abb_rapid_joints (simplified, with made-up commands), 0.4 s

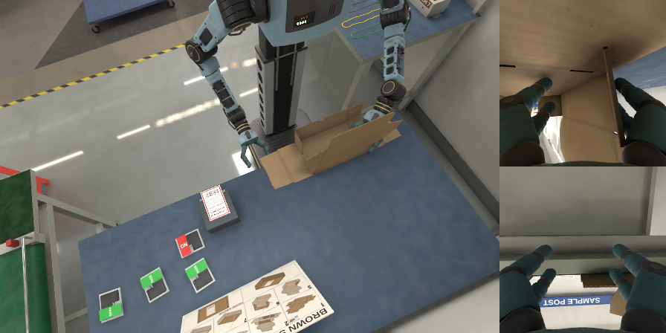R joints -40 26 -17 84 37 38 -105, 303 -285 763, 96 7 -26, -7 100 0, 76, tips 19 -46 131, 19 46 132, -19 46 131, -19 -46 132. L joints -6 36 -28 101 69 -34 -150, 429 106 835, 45 -67 -59, 87 48 11, 77, tips 19 47 132, 19 -46 131, -19 -47 131, -19 47 131. Torso joints 796. Base. Camera 764 -430 1811, -39 9 -92, 37 93 -7
T_ROB_R: MoveAbsJ [-39.7,26.1,-16.5,83.5,37.4,38.1,-105.4], v10, fine, tool0;
T_ROB_R: g_MoveTo 76.3;
T_ROB_R: Set_thumb [18.5,-46.5,131.2];
T_ROB_R: Set_index [18.6,46.0,131.6];
T_ROB_R: Set_middle [-18.6,46.0,131.3];
T_ROB_R: Set_ring [-18.6,-46.5,131.7];
T_ROB_L: MoveAbsJ [-6.2,35.7,-27.7,100.8,68.6,-34.4,-149.9], v10, fine, tool0;
T_ROB_L: g_MoveTo 77.2;
T_ROB_L: Set_thumb [19.1,46.9,131.9];
T_ROB_L: Set_index [18.6,-46.4,131.3];
T_ROB_L: Set_middle [-18.6,-46.8,131.3];
T_ROB_L: Set_ring [-18.6,46.8,130.9];
Set_torso [796.1];
Set_base [0.0,0.0,0.0];

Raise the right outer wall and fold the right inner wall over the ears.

T_ROB_R: MoveAbsJ [-50.2,27.1,-3.3,109.1,45.9,10.7,-115.9], v300, fine, tool0;
T_ROB_R: g_MoveTo 77.1;
T_ROB_R: Set_thumb [18.5,-46.8,131.2];
T_ROB_R: Set_index [18.6,46.7,131.5];
T_ROB_R: Set_middle [-18.6,46.6,131.3];
T_ROB_R: Set_ring [-18.6,-47.1,131.7];
T_ROB_L: MoveAbsJ [-6.7,34.7,-28.3,99.8,66.9,-32.3,-151.1], v20, fine, tool0;
T_ROB_L: g_MoveTo 80.7;
T_ROB_L: Set_thumb [19.1,46.9,131.0];
T_ROB_L: Set_index [18.6,-50.5,131.3];
T_ROB_L: Set_middle [-18.6,-46.4,131.3];
T_ROB_L: Set_ring [-18.6,43.4,131.3];
Set_torso [795.0];
Set_base [-0.1,0.0,0.0];
